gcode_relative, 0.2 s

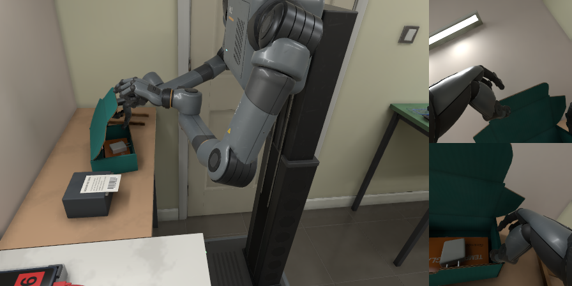R 514 -261 74, 26 39 -88, 95 -24 17, 30, tips 18 16 123, 27 80 125, 6 44 72, -13 40 64. L 453 -110 249, 81 -27 -53, -57 -10 -82, 26, tips 17 -17 124, 26 -75 125, 6 -44 75, -13 -40 67. Base. Camera 328 766 626, -18 -83 -53, -98 17 6

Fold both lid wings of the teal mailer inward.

T1 G91 G1 X-0.3 Y1.6 Z5.3 A0.1 B-0.2 C1.5 S30.1
T1 M100 (thumb) -0.5 -1.3 0.1
T1 M100 (middle) 0.0 0.1 -1.8
T1 M100 (ring) 0.0 0.1 -1.8
T2 G91 G1 X5.9 Y-2.4 Z-1.1 A0.0 B0.0 C0.3 S25.8
